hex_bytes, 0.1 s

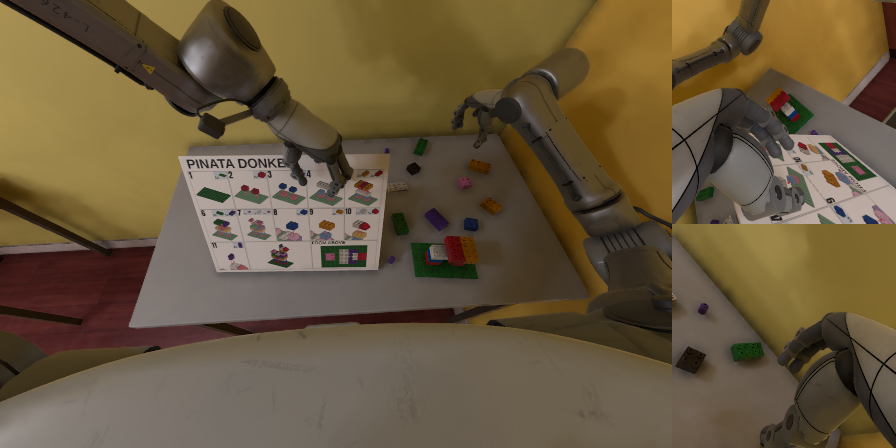R 363 457 549, 9 100 2, -31 1 95, 69, tips 12 9 134, 26 93 135, 7 94 135, -11 43 72. L -36 357 291, 0 100 0, -97 0 24, 42, tips 14 -22 134, 26 -80 135, 7 -80 135, -11 -43 71. Base. Camera 613, 0 87 50, 100 0 0

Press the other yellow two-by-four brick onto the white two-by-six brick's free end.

78783D8157DC7EA72454E800800800800800800800800800800800800800800800800800800978800800800800800800800800800800800800800800800
